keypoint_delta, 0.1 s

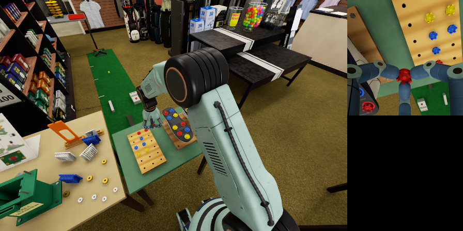R -119 617 454, 0 100 -1, -94 0 34, 18, tips 0 -18 131, 14 9 131, -15 8 131. Base. Camera 773, 0 76 66, 100 0 0

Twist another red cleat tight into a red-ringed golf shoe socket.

R555492511488500506515500495t500506496i492494495m509495494
